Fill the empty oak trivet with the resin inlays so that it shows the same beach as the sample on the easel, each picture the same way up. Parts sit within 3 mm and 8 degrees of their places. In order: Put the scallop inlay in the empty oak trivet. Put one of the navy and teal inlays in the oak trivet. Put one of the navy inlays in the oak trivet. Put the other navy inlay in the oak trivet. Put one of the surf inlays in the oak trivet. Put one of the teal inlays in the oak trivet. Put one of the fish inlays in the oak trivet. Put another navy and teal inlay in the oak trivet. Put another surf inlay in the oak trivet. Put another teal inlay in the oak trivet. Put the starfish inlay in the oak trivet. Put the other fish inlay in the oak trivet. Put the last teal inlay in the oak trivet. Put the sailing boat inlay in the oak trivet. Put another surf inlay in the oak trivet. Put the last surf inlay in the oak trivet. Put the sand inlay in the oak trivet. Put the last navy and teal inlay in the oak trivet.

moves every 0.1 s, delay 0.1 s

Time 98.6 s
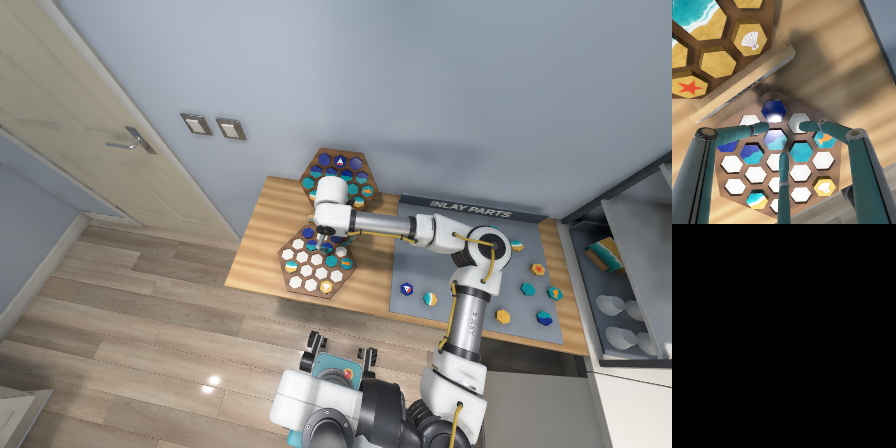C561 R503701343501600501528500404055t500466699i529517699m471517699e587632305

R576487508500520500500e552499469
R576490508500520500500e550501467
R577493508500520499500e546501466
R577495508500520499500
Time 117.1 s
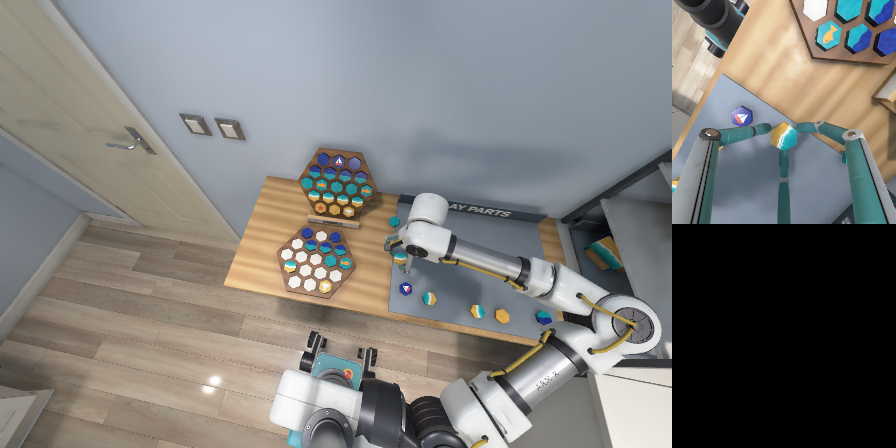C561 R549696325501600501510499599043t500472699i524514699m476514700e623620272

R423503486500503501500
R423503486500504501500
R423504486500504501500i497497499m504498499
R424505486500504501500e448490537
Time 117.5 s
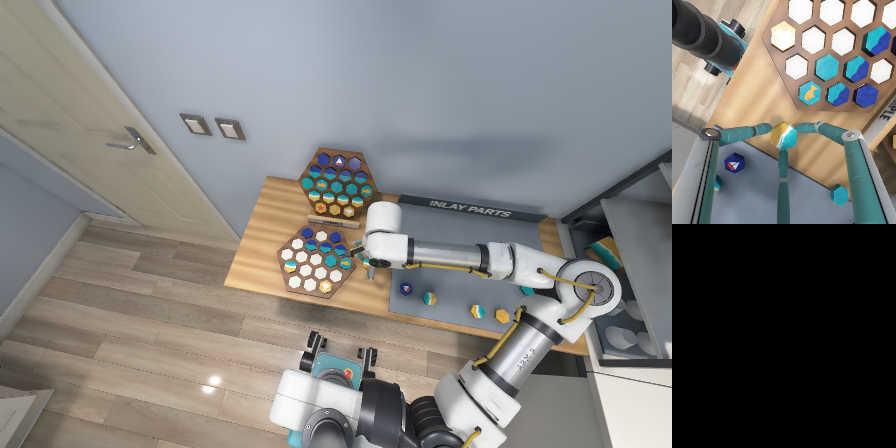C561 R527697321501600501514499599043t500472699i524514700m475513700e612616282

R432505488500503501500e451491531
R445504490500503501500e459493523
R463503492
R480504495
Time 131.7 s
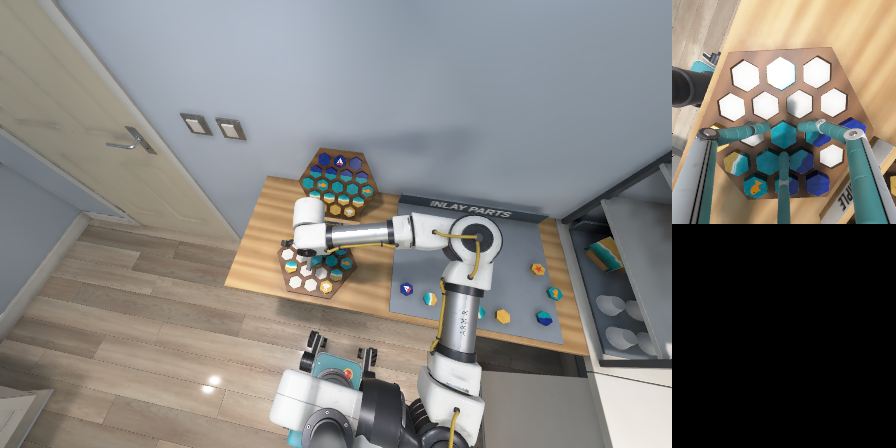C561 R486707331499600500522500598049t500469699i527515700m472516699e574619305

R546470497500487500500e544488480
R564474496500480500500t500499500
R575480495500475500500t500499500
R580485495500472499500
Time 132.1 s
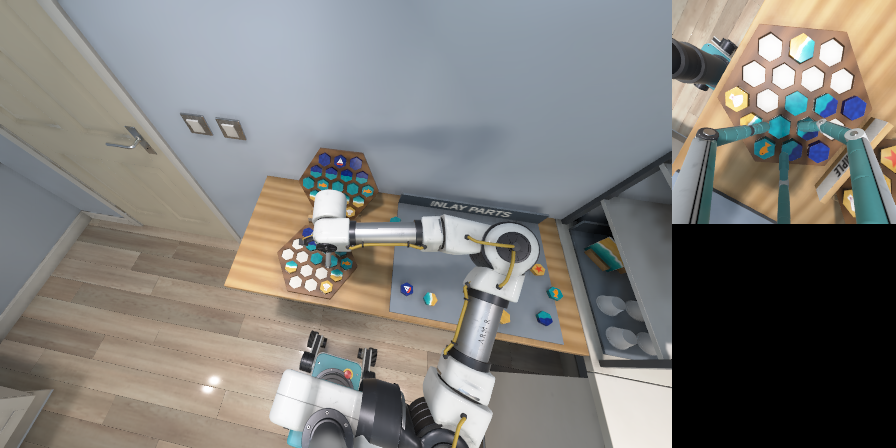C561 R502699330498600500506500600051t500468699i528516700m472516699e586616300

R581489495500472499500
R580491495500472499500e562515459
R581494495500472499500e559514454
R581495495500472499500
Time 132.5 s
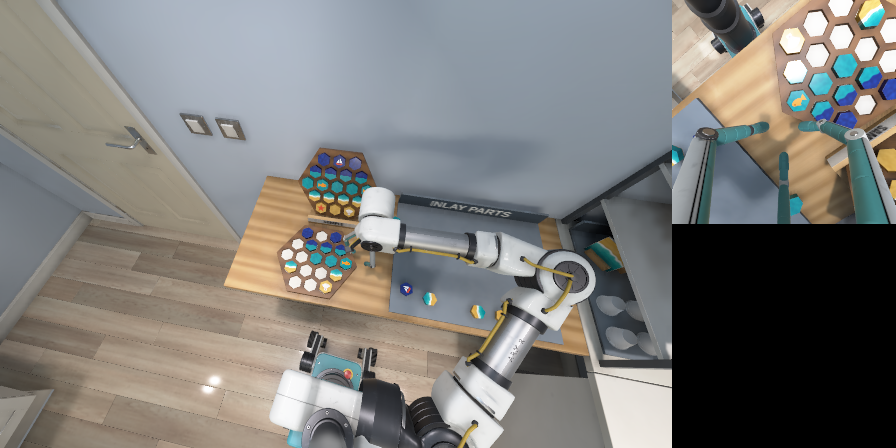C561 R532695329498600500470499595051t500468699i528516700m472516699e613621284

R581496495500472499500
R581497494500472499500
R581498495500472499500
R581498495500472499500e535520449
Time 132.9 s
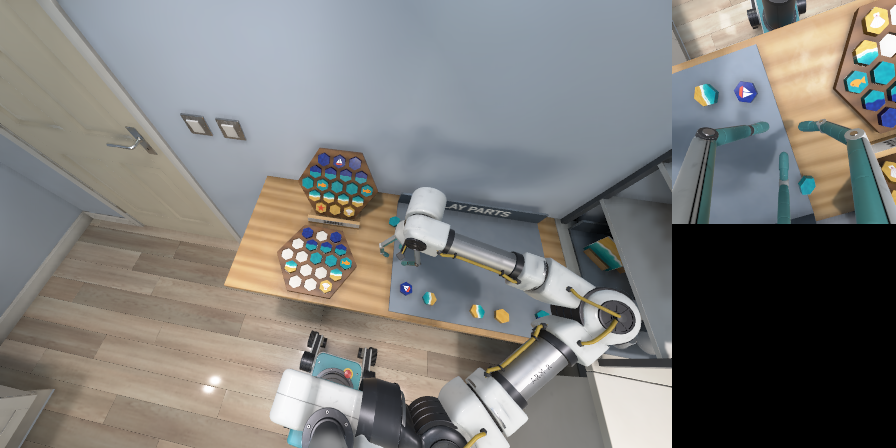C561 R560695328498600500441499580051t500468699i528516700m472516699e629629267

R581499495500471498500e529518452
R581500495500471498500e525517453
R580500495500471498500e521518456
R581500495500472499500e518517459
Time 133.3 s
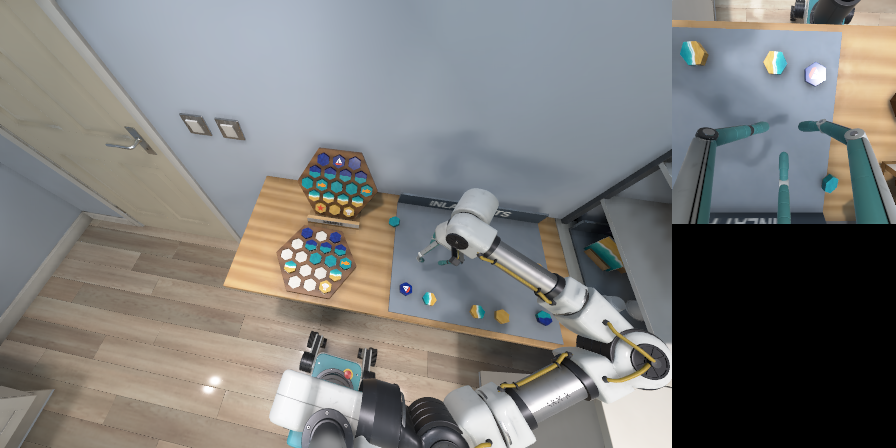C561 R584694327498600500420499560051t500468699i528516700m472516699e636633255

R581501494500472499500e514516462
R581501495501472499500e512514465
R581502495501472499500
R581502495501472499500
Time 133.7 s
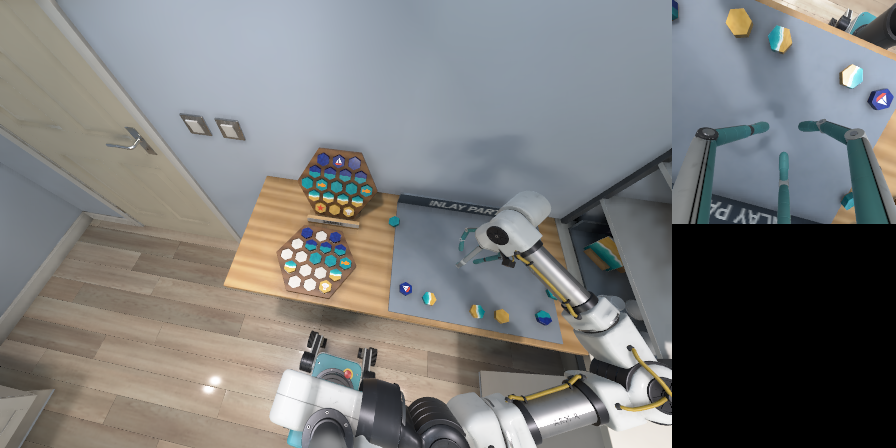C561 R615695326498600500404498527051t500468699i528516700m472516699e642639239

R581502495500472499500
R581503495500471498500
R581503495500471498500e502504492
R581503494501472498500
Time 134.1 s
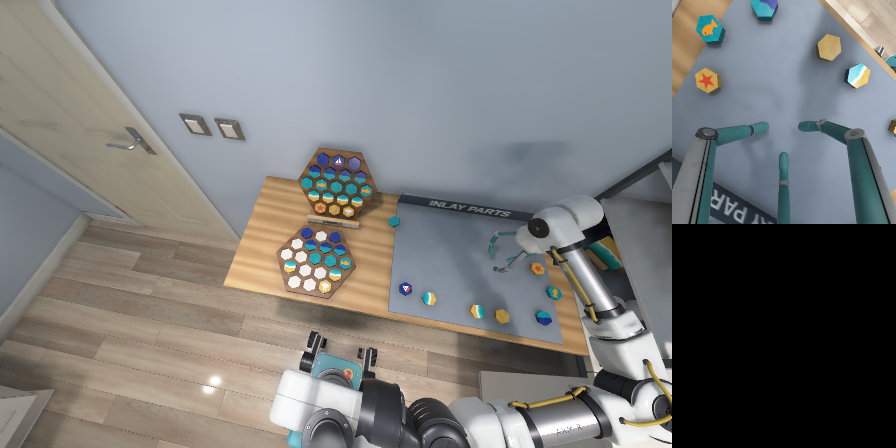C561 R643697325498600499400498494051t500468699i528516700m472516699e644642234

R580503495501472499500
R577504495501472499500
R565504496500476498500
R550503497500481498500
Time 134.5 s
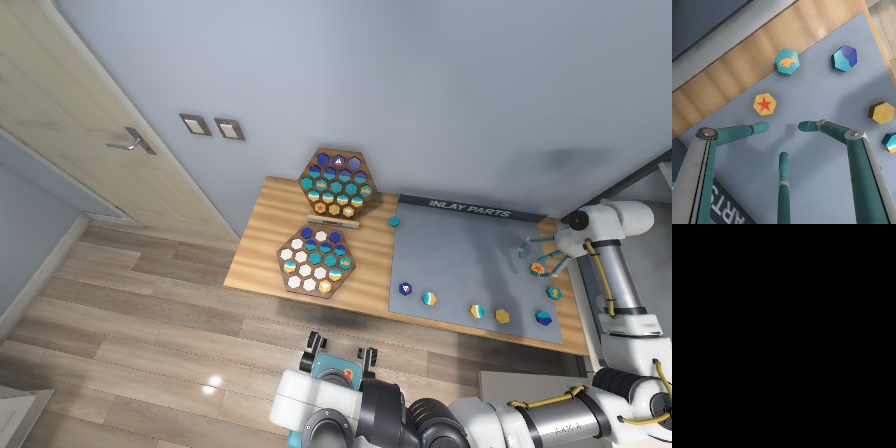C561 R669698323498600500407498463051t500468699i528516700m472516699e643643236

R529503498
R512504499501494499500
R502504499
R499503499
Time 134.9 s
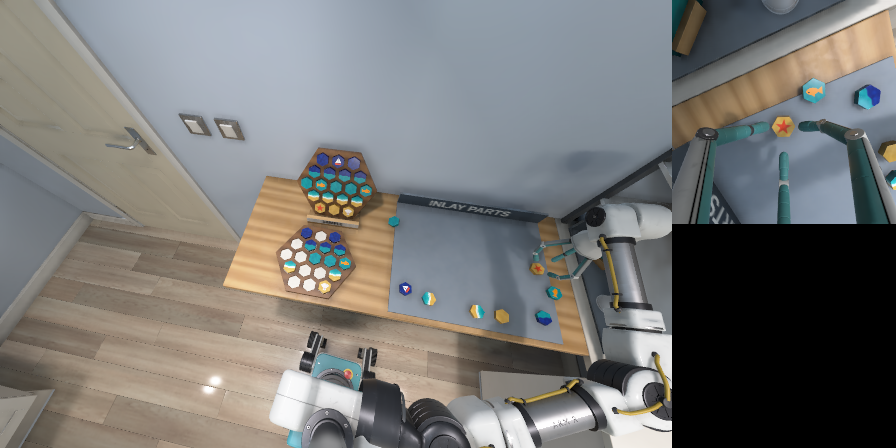C561 R677700323499600500411499454051t500468699i528516700m472516699e643643238

hold
R498501500
hold
R498499499
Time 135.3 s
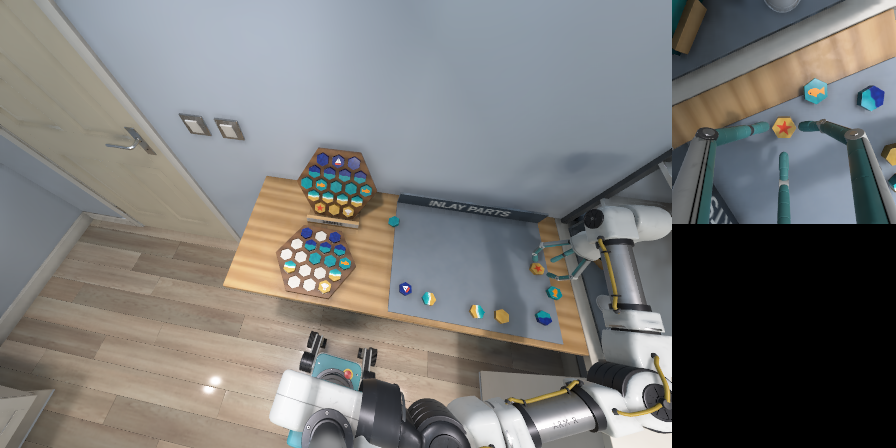C561 R677701323499600500411499454051t500468699i528516700m472516699e643644238

hold
hold
hold
hold
R498497499
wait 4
R498510499500501499500
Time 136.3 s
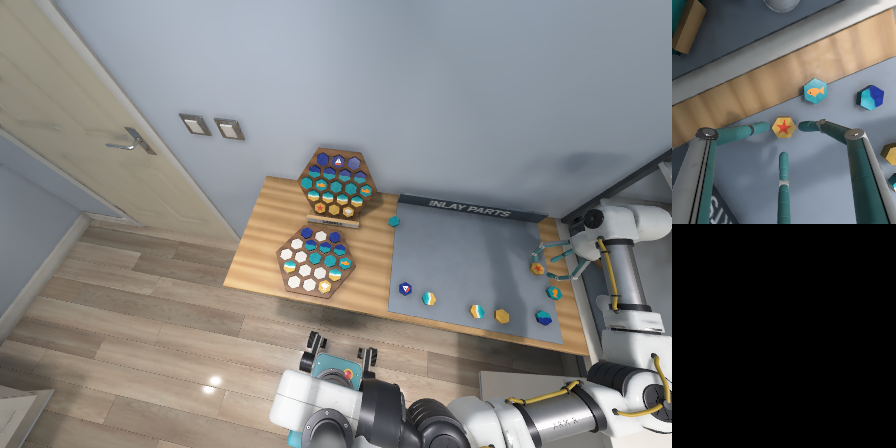C561 R677701323499600500411499454051t500468699i528516700m472516699e643644238

R498520499499502499500e500504501
R498525499
R499521500t500503500i497499500m502499500
R498514500t500505500i495498500m504498500
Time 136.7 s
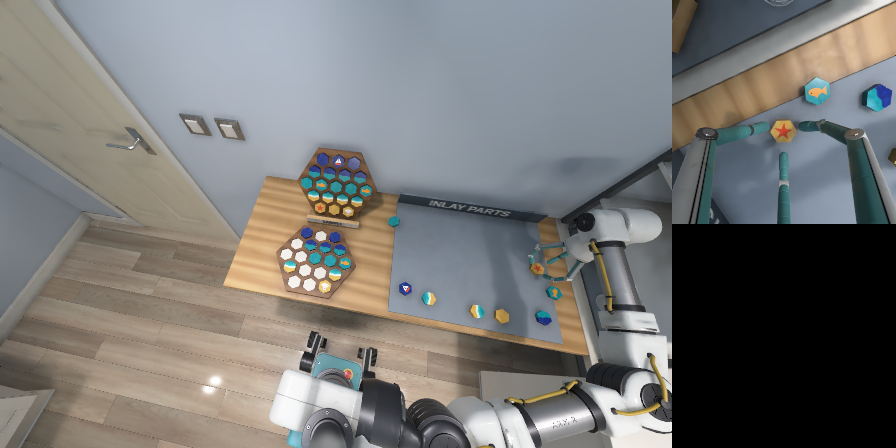C561 R677706323500600499410500455051t500468699i528516700m472516699e643645238

R499510499t500505500i495497500m504498500
Rt500505500i495497500m504498500
Rt500505500i495497500m504498500
Rt500505500i495497500m504498500
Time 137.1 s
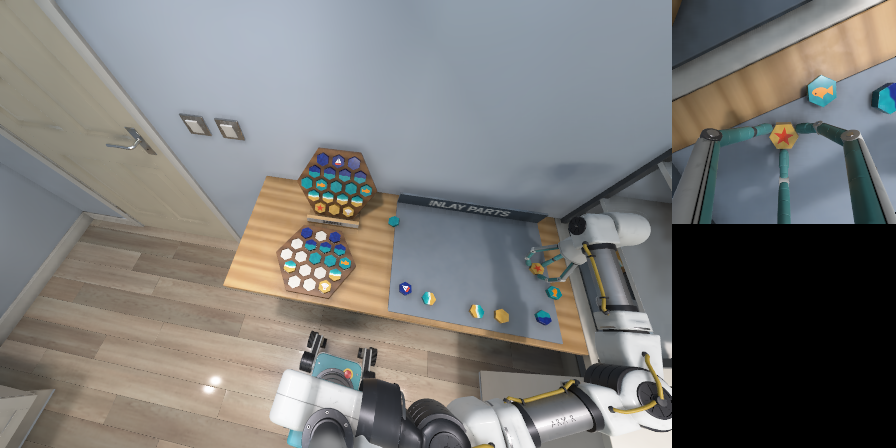C561 R677711323500600499410500456039t500474699i522513700m477513699e643646237

Rt500501500i498499499m501499500
Rt500505498i493495497m507496498
Rt500509497i487492495m512493496
R498496499t500511496i485491495m514492495
R498490499t500511497
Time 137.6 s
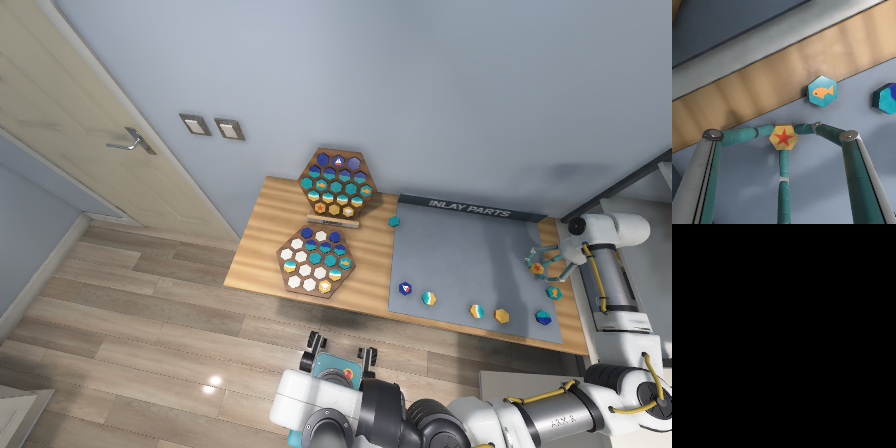C561 R677711323500600499410500456036t500476699i520512699m478513699e643646237

R492482499
R482474499501502500500
R464470498500506500500
R446471497500511500500
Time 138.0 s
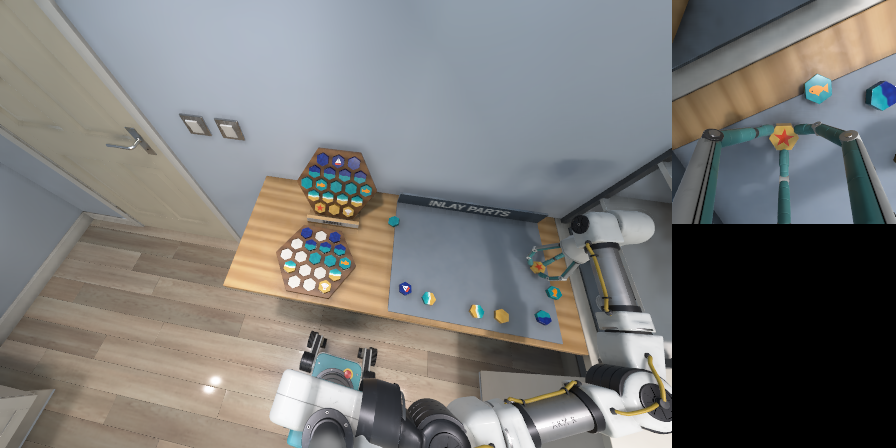C561 R675707323500600499410500456035t500476699i520512699m479513699e643645237

R431476496500515500500e502493488
R424481496500517500500
R421485496500518501500
R421489495499519501500
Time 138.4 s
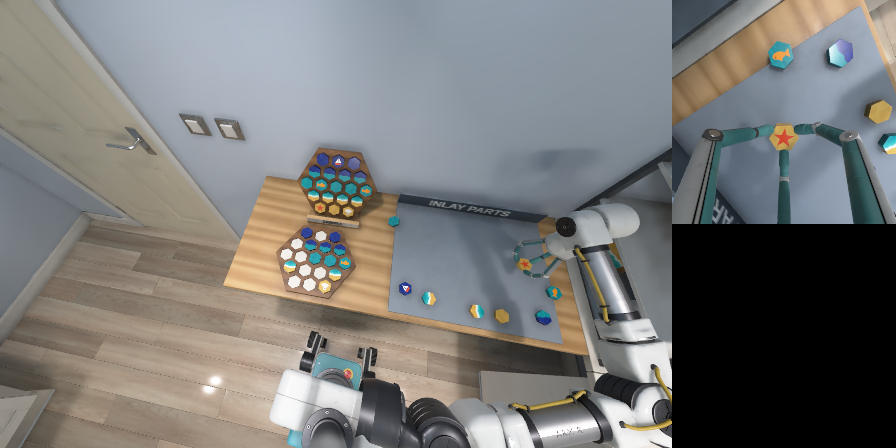C561 R655699323501600500405501470035t500476699i520512699m479513699e644643232

R420492496499519501500
R420493496499518501500
R420494496499518501500e498493512
R420495496499518502500e497490516
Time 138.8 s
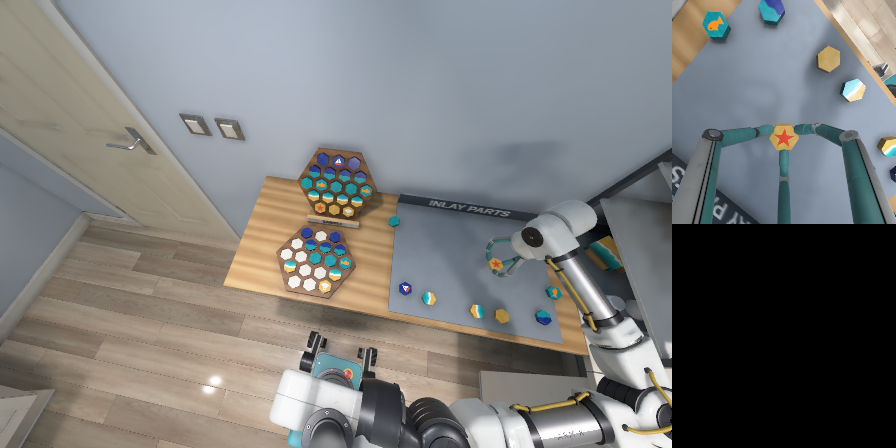C561 R629696321501600500400501491035t500476699i520512699m479513699e644642233

R420495496500518502500e495488519
R420496496500518501500
R420497496500518501500
R420497495499518501500
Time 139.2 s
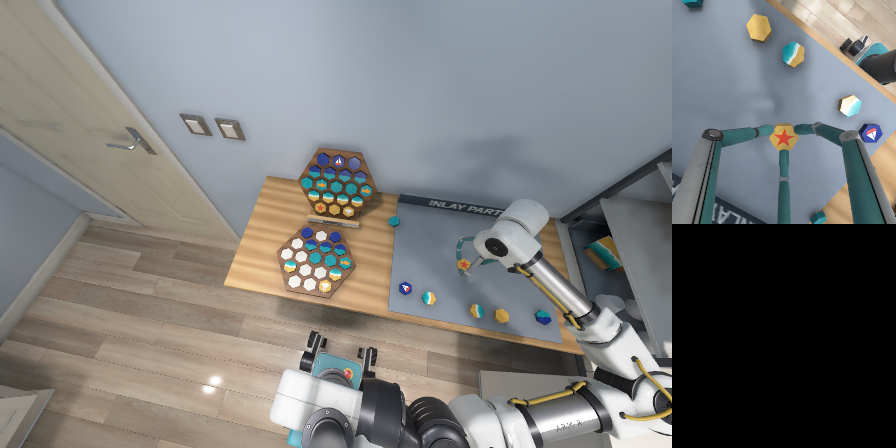C561 R599695320500600500401500515035t500476699i520512699m479513699e641637242

R420498496499519501500e486485536
R420498496500519501500e483483539
R420499496500519501500e479482542
R420499495500518501500e475483545
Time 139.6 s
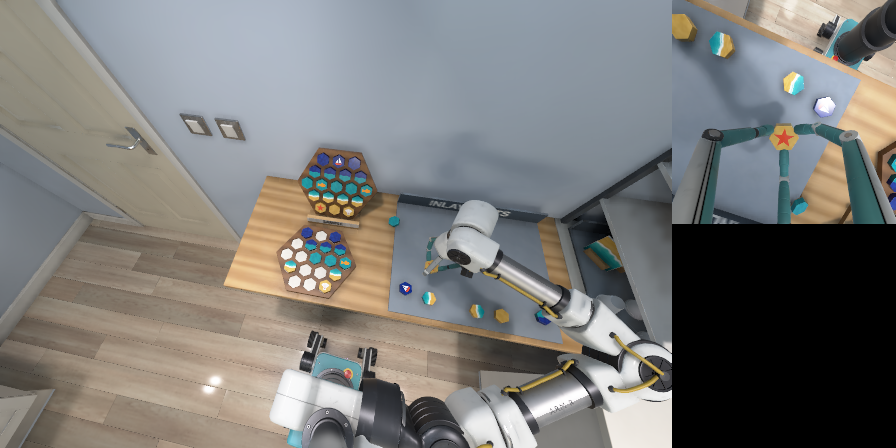C561 R573694318500600499407500536035t500476699i520512699m479513699e635631257

R420500495500518501500e470480546
R420500496500518501500
R421501495500518501500
R421500496499518501500
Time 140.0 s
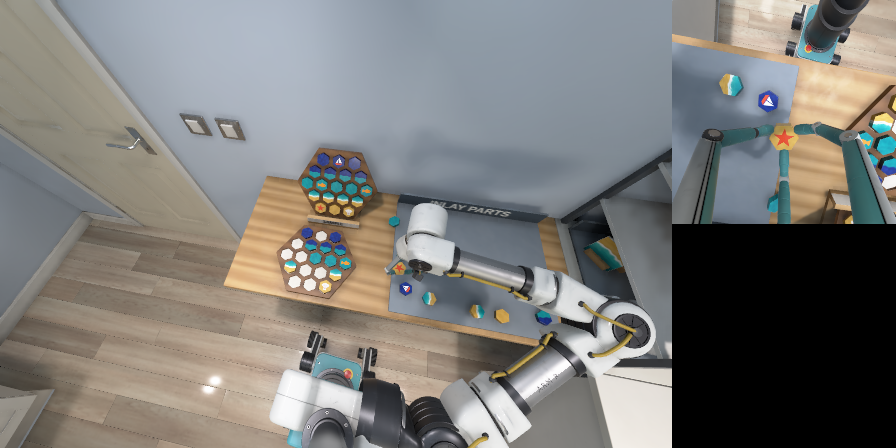C561 R546694317500600499416500555035t500476699i520512699m479513699e623623274

R421501495500518501500e452482545
R420501496500519501500e447481543
R420502495500519501500e442482540
R420502495500518501500e440485537
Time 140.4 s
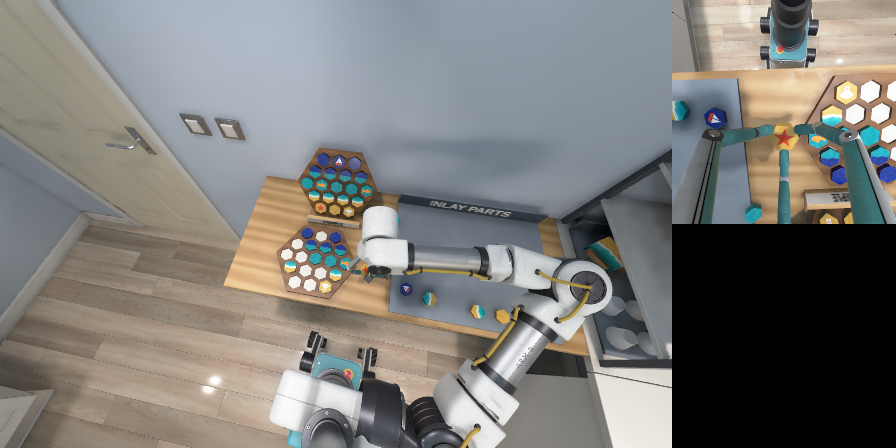C561 R520695315500600499430500571035t500476699i520512699m479513699e604616289

R421503496500518501500e437487533
R421503496500518501500e433488529
R421503496500518501500e432491525
R422504495500518501500e431492520
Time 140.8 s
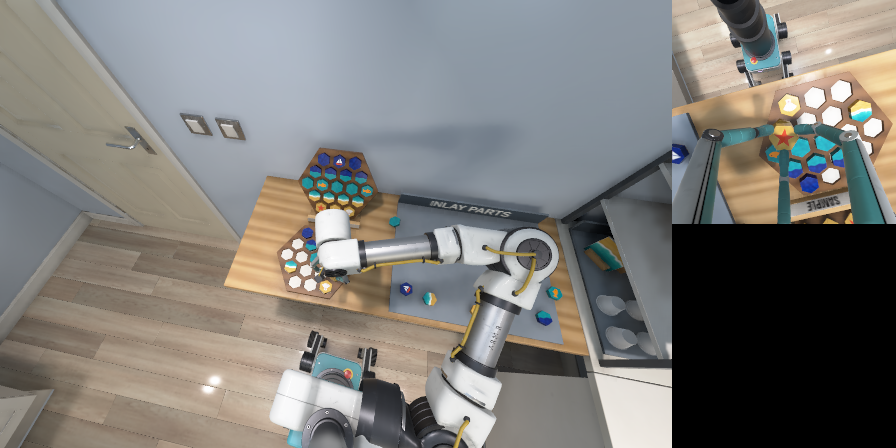C561 R497696314499600499444501583035t500476699i520512699m479513699e587612298

R430503496500516501500
R443503496500514501500
R462503497500510501500
R480504498
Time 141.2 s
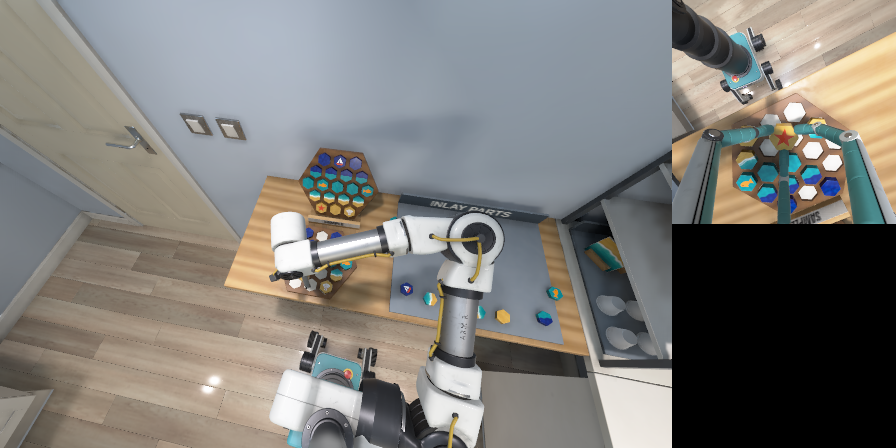C561 R474697312499600498462501592035t500476699i520512699m479513699e565610304

R492505499
R498505500
R499504500501500501500
hold
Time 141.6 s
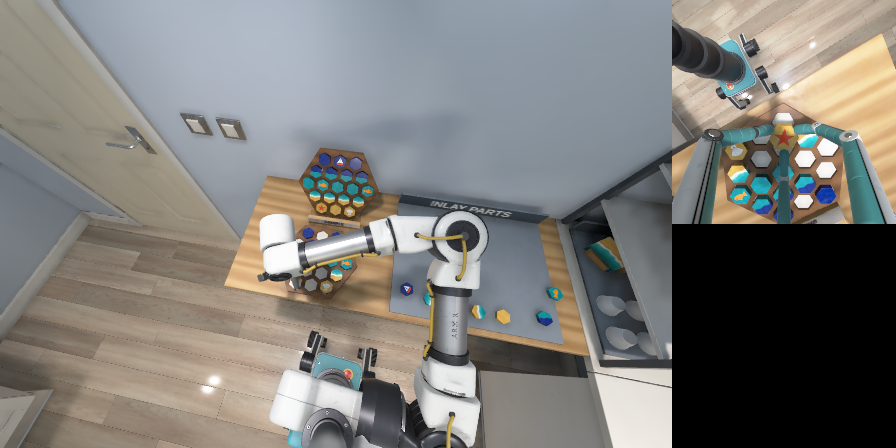C561 R469699312498600498466501594035t500476699i520512699m479513699e560611304

R499501499
hold
hold
hold
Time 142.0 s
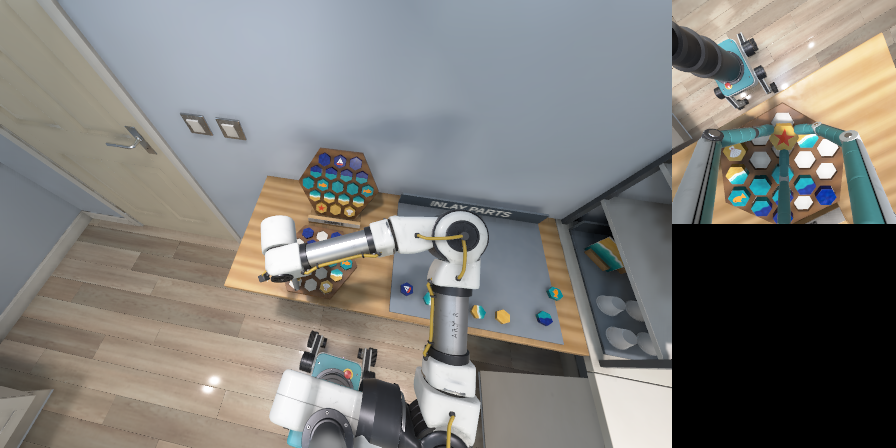C561 R469700312497600499466500594035t500476699i520512699m479513699e561611305

Rt500509498m514492495
hold
R500500499
hold
Rt500508499i488494497m511493497
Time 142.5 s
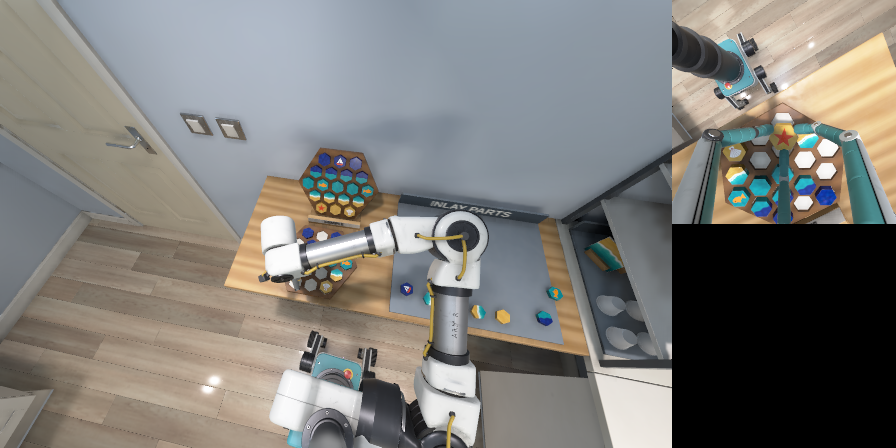C561 R469700312497600499466500594035t500476699i520511699m479512699e561611305

Rt500506499i490495497m509494497
hold
Rt500507498m509495497
hold
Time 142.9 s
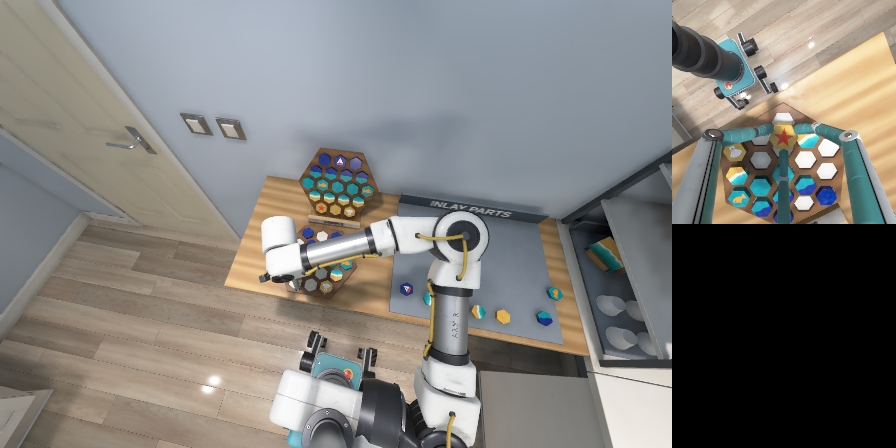C561 R469700312497600499466500594036t500475699i520512699m478512699e561611305

R498502499
R496512496499500499500
R494522493
R494524493
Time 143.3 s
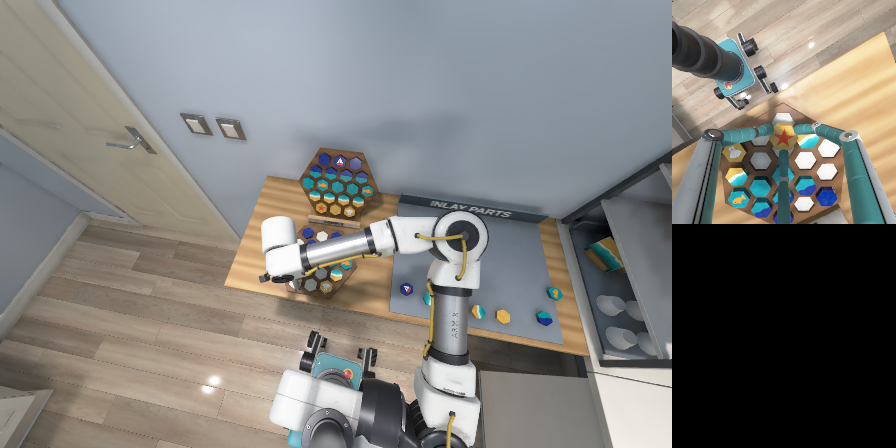C561 R469701312498600499466500594036t500476699i520512699m478512699e560612305

R496519495
R498512498
R498509499t500505499i493495498m508496498
R499506499t500502500i498498500m503499500
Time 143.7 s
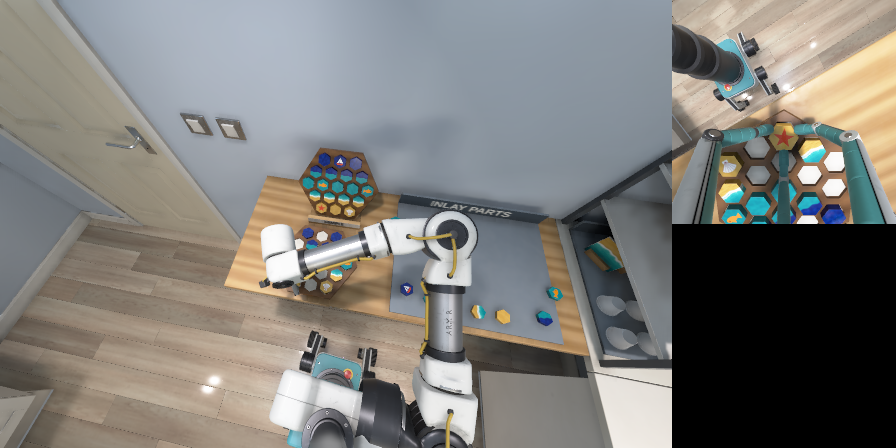C561 R468708310498600498466501594036t500476699i520512699m478512699e558615306

R499504499t500499500i501500500m499500500
Rt500499500i501501500m499500500
Rt500498500i501501500m498501500
Rt500498500i502501500m498501500
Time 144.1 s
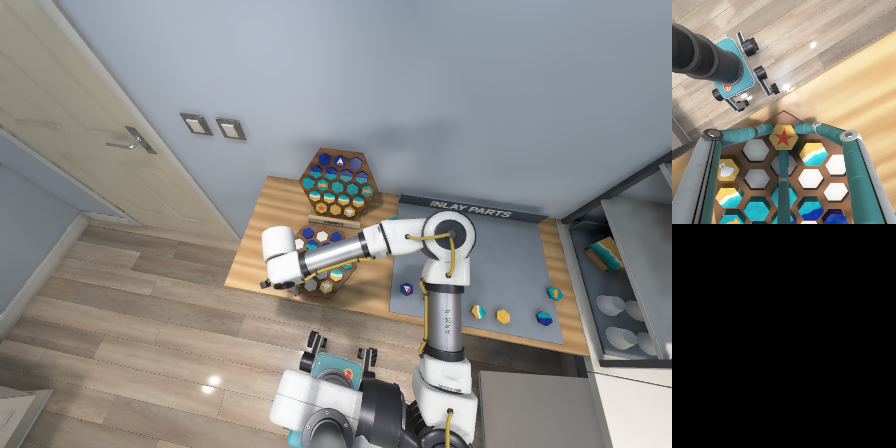C561 R468710310498600498466501594039t500474699i522513700m477513699e558616307

Rt500498500m497502500
hold
Rm497501500
R499497500m498501500
